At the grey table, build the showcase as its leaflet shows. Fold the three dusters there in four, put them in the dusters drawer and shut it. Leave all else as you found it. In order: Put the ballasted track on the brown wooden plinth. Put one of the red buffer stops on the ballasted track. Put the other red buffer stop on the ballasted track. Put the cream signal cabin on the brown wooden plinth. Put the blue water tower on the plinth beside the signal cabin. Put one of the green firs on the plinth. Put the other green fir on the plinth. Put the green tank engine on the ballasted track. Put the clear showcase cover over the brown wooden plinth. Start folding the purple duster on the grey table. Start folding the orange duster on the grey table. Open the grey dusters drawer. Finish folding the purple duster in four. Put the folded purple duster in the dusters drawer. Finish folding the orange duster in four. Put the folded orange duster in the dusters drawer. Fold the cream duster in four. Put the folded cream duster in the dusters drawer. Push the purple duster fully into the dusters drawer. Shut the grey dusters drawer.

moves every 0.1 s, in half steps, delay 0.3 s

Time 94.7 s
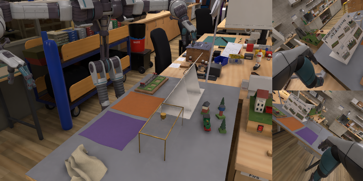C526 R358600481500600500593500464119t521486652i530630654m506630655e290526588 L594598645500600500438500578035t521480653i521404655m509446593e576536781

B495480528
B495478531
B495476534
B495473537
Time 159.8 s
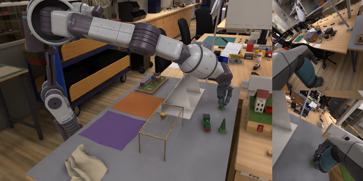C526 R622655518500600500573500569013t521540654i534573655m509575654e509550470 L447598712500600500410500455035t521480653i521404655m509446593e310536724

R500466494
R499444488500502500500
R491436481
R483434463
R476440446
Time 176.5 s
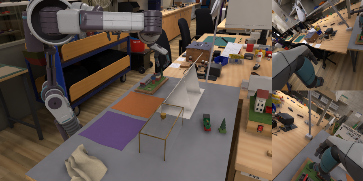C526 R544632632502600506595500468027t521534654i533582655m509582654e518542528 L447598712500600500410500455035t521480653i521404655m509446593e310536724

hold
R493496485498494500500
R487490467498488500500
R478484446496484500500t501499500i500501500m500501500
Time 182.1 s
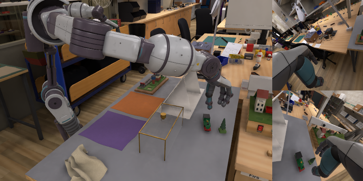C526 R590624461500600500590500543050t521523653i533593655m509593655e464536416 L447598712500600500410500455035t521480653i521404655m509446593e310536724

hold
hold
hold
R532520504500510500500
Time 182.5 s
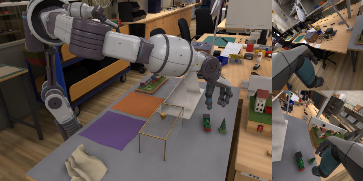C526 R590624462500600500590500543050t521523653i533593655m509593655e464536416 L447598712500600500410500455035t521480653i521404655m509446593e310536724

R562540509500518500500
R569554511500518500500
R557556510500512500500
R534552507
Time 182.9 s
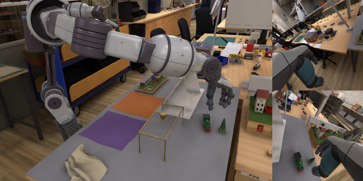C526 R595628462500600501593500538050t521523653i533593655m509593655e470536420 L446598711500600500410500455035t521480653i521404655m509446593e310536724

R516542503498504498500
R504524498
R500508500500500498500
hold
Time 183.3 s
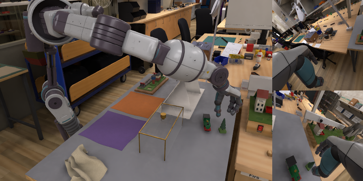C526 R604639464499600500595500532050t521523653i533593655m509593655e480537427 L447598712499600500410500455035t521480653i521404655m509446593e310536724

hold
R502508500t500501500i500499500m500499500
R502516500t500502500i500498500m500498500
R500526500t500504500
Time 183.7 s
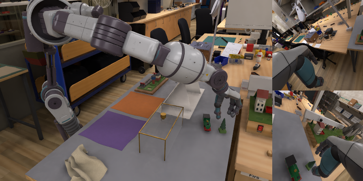C526 R604640464500600500595500532050t521523653i533593655m509593655e480538428 L447598712500600500410500455035t521480653i521404655m509446593e310536724

R502532502498502500500t500502500
R502538502t500503500i500499500m500499500
R502542502t500505499i500497499m500497499
R500540500t500501500i500499500m500499500
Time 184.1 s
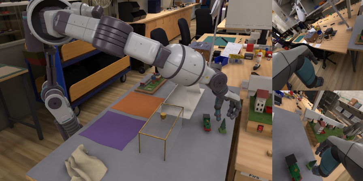C526 R604645464500600500595500531045t522526653i533591655m509591655e481539429 L447598712500600500410500455035t521480653i521404655m509446593e310536724

R500536500t500503500i500498500m500498500
R500530500t500499500i500500501
R500522500t500501500m500499500
R498512500t500499500i500499500
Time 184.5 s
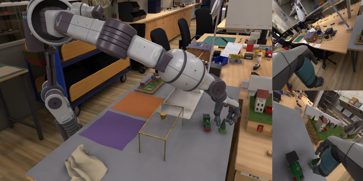C526 R604653464500600500595500531040t522529653i533589655m509589654e484542432 L447598712500600500410500455035t521480653i521404655m509446593e310536724

R500504500
hold
hold
hold
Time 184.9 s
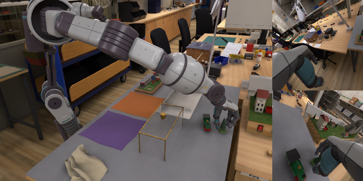C526 R604655464500600500595500531039t522528653i533588655m509588654e485543433 L447598712500600500410500455035t521480653i521404655m509446593e310536724

hold
R498498500
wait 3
Rt500501500i500498500m500498500
Rt500505500i500495500m500495500
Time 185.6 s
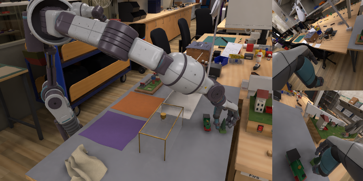C526 R604655464500600500595500531039t522528653i533588655m509588654e485543433 L447598712500600500410500455035t521480653i521404655m509446593e310536724

Ri500495500
Rt500504500i500495500m500495500
Rt500504500i500495500m500495500
Rt500504500i500495500m500495500
Rt500504500i500495500m500495500
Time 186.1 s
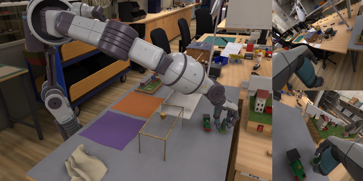C526 R604655464500600500595500531030t522533653i533583655m509583654e485543433 L447598712500600500410500455035t521480653i521404655m509446593e310536724

Rt499504500i500495500m500495500
Rt499504500i500495500m500495500
Rt500504500i500494500m500495500
Rt500502500i500497500m500495500
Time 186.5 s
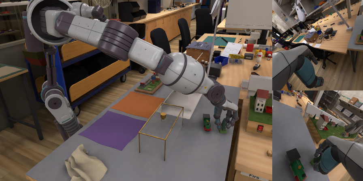C526 R604655464500600500595500531018t521538653i533576655m509576654e485543433 L447598712500600500410500455035t521480653i521404655m509446593e310536724

Rt500501500m500499500
Rt501505499i500498499m500499499
Rt501507498i500497499
Rt501506498
Rt501506499i499496499m500497499
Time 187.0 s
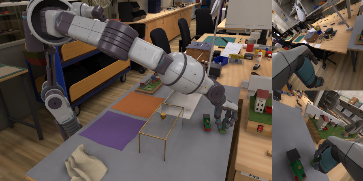C526 R604655464500600500595500531014t521538654i534573655m509573655e485543433 L447598712500600500410500455035t521480653i521404655m509446593e310536724

hold
hold
hold
hold
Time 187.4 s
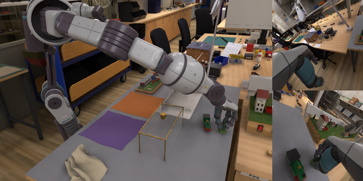C526 R604655464500600500595500531013t521539653i534573655m509573654e485543433 L447598712500600500410500455035t521480653i521404655m509446593e310536724

R500484500e500486498
R500464500t501507498
R500438500502500500500
R494426498502498502500
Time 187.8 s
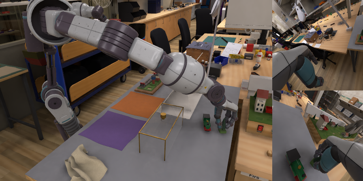C526 R604654464500600499595500531013t521539654i534573655m509573654e485542433 L447598712500600500410500455035t521480653i521404655m509446593e310536724

R490414497500494502500
R482410495500490502500
R472414494500488500500i499495499
R463420491502488500500
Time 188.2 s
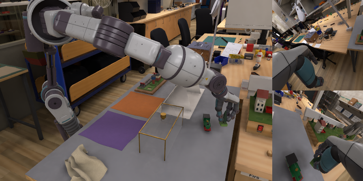C526 R603638464500600500594500534013t521540653i534573655m509573655e480538427 L447598712500600500410500455035t521480653i521404655m509446593e310536724

R446432492502486502500
R433444491500482502500
R421456490500480502500
R417460490502480502500
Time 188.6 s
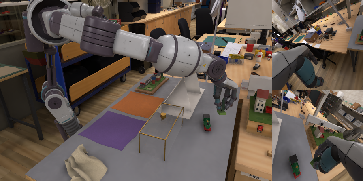C526 R595623462500600500591500541013t521540653i534573655m509573655e469536419 L447598712500600500410500455035t521480653i521404655m509446593e310536724

R412466493502480502500
R412470499502480502500e425520462
R413478511502482502500e428524468
R412488521502486502500
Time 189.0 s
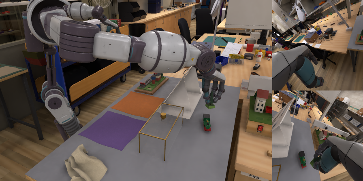C526 R579615460500600500585500553013t521540653i534573655m509573655e453538409 L447598712500600500410500455035t521480653i521404655m509446593e310536724

R413490531502488500500
R411500537500488502500
R413500541500486502500
R413498541502486502500e445514486
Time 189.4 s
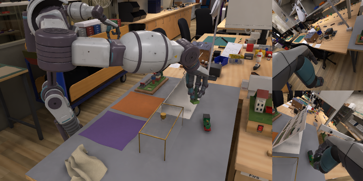C526 R558611465500600500578500563013t521540653i534573655m509573655e438542403 L447598712500600500410500455035t521480653i521404655m509446593e310536724

R413500539502488502500e445518488
R413498537502488502500
R415498540502488502500
R420500546500488502500
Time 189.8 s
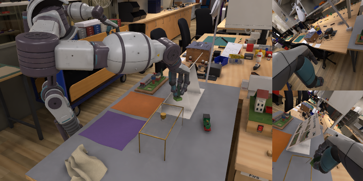C526 R543611472500600500573500569013t521540653i534573655m509573655e426545400 L447598712500600500410500455035t521480653i521404655m509446593e310536724

R435504557e478502496
R452508571502498502500e498502500
R468512580502502502500e522496504
R477514588502504502500e542492507
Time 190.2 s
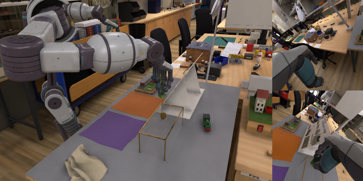C526 R527611481500600499567500574013t521540653i534573655m509573655e418545399 L447598712500600500410500455035t521480653i521404655m509446593e310536724

R483512593500506500500e555490510
R483514593500506500500e559488511
R483514593502506500500e565488515
R483516593502506500500e573486520
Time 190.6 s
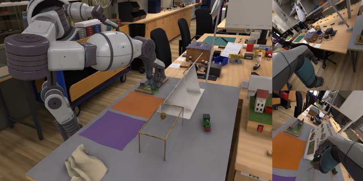C526 R521614499499600500569501572013t521540653i534573655m509573655e425544400 L447598712500600500410500455035t521480653i521404655m509446593e310536724

R483514593500506500500e578490524
R483514593500506500500e586486529
R485516591500506500500e589484537
R489510587502506498500
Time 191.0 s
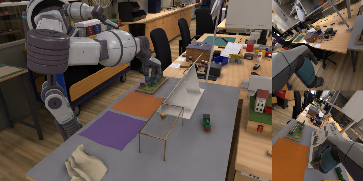C526 R517617520499600500573501568013t521540653i534573655m509573655e440541404 L447598712499600500410500455035t521480653i521404655m509446593e310536724

R490518581500516500500
R496516576500526500500
R500514572500532498500
R503514568500532498500
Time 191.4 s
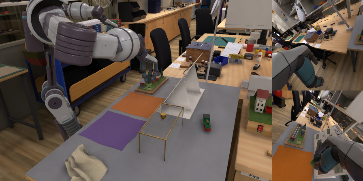C526 R515620536499600500577501564013t521540653i534573655m509573655e459538413 L447598712499600500410500456035t521480653i521404655m509446593e310536724

R505514567500534500500
R505514565500534500500
R503516566500534500500
R503514566500534498500
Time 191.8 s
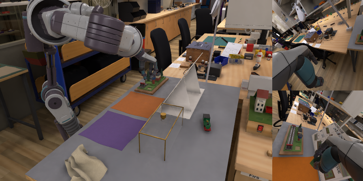C526 R516623550499600500590501545013t521540653i534573655m509573655e480534428 L447598712499600500410500455035t521480653i521404655m509446593e310536724

R503516566500534498500e582502607
R505516567500532500500e576504610
R505522565498532500500e570510612
R506526559498530500500e556518605
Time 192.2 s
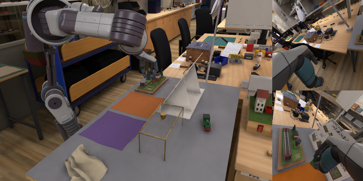C526 R516626564500600501598500522013t521540653i534573655m509573655e497535448 L447598712499600500410500455035t521480653i521404655m509446593e310536724

R503516538498520498500
R501506514500508500500
hold
hold
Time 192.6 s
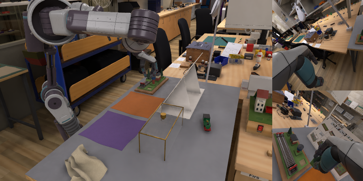C526 R517630576500600500600500502013t521540653i534573655m509573655e509537467 L447598712500600500410500455035t521480653i521404655m509446593e310536724

hold
hold
R504520522500514500500
R507540541500526500500
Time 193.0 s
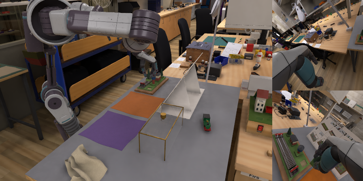C526 R517630575499600501600501501013t521540653i534573655m509573655e509537467 L447598711500600500410500455035t521480653i521404655m509446593e310536724

R507558545498524500500e530536583
R506558533498516498500e519534562
R503554514e509528537
R500544502
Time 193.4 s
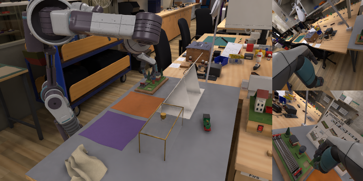C526 R518637581499600500599501489013t521540653i534573655m509573655e513542478 L447598712499600500410500455035t521480653i521404655m509446593e310536724

R498524498
R498510498
hold
hold
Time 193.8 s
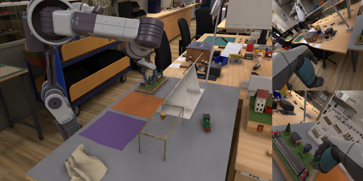C526 R518646583500600500599500485013t521540653i534573655m509573655e514547484 L447598712500600500410500455035t521480653i521404655m509446593e310536724

hold
R500502500500502500500
R502504500
R502506500500502500500
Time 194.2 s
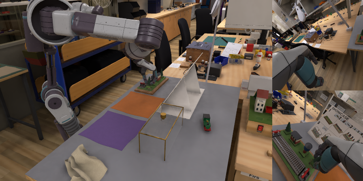C526 R518646583500600500599500485013t521540653i534573655m509573655e514547484 L447598712500600500410500455035t521480653i521404655m509446593e310536724

R500506502
R500504502500502500500
R500504500
R500504500500502500500
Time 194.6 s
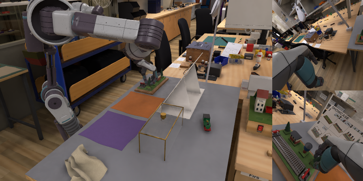C526 R519648583500600500599500484013t521540653i534573655m509573655e514548484 L447598712500600500410500455035t521480653i521404655m509446593e310536724

hold
hold
hold
hold
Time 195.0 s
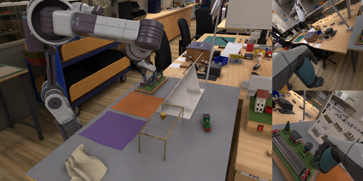C526 R519648583500600500599500483013t521540653i534573655m509573655e514549485 L447598712500600500410500455035t521480653i521404655m509446593e310536724

R500502500
R500504500
R500504500
R500504500
hold
R500504500
hold
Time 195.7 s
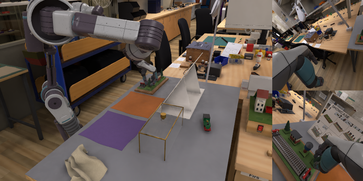C526 R519649583500600500599500483013t521540653i534573655m509573655e514549485 L447598712500600500410500455035t521480653i521404655m509446593e310536724

R500504500
hold
R500504500
hold
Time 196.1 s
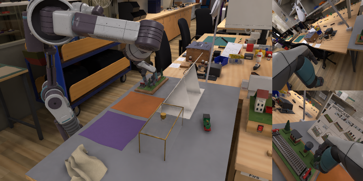C526 R519650583500600500599500483013t521540653i534573655m509573655e514550485 L447598712500600500410500455035t521480653i521404655m509446593e310536724

R500504500
R500500500
hold
hold
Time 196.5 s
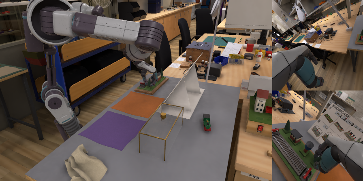C526 R519650584500600500599500483013t521540653i534572655m509573654e514550485 L447598712500600500410500455035t521480653i521404655m509446593e310536724

hold
hold
hold
Rt501505499i499497498m500498499
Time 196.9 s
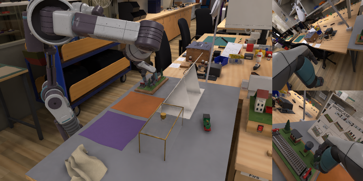C526 R519650584500600500599500483013t521539653i534572655m509573654e514550485 L447598712500600500410500455035t521480653i521404655m509446593e310536724

Rt500501500i500499500m500499500
Rt500499500i500501500m500501500
hold
Rt500499500i500501500m500501500
Ri500501500m500502500
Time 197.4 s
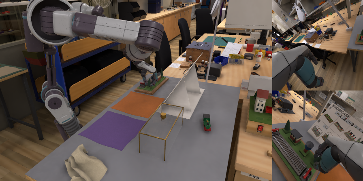C526 R519650584500600500599500483015t521538654i534573655m509574655e514550485 L447598712500600500410500455035t521480653i521404655m509446593e310536724

Rt500498500i500502500m500503500
Ri500502500
Rt500499500i500502500
Rt501501500i500503500
Rm500501500
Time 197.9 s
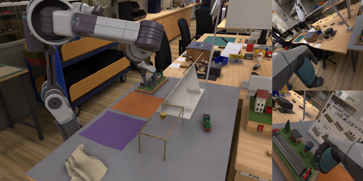C526 R519650584500600500599500483019t521536654i534576655m509577655e514550485 L447598712500600500410500455035t521480653i521404655m509446593e310536724

Rt501499500i500504500m500503500
R500498500t500501500i500501499m500502500
R500496500t500497500i500504499m500504500
R500490500
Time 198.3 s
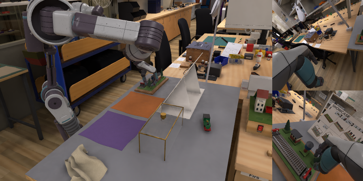C526 R519650584500600500599500483022t522536654i534579655m509579655e514550485 L447598712500600500410500455035t521480653i521404655m509446593e310536724

R500476500
R500458500
R500442500
R500436500e499464488
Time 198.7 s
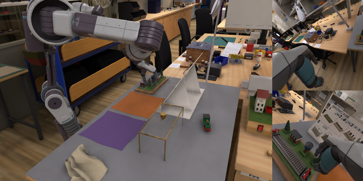C526 R519648583500600500599500483027t521534654i534582654m509582655e514549484 L447598712500600500410500455035t521480653i521404655m509446593e310536724

R500436500e501462490
R500446500e501468492
R500472500
hold
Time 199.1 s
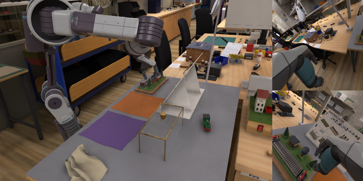C526 R519635584500600500599500483027t521534654i534582654m509582655e514542482 L447598712500600500410500455035t521480653i521404655m509446593e310536724

hold
hold
R497494492500494500500i500499500
R493488481500488500500i500500501m500501500
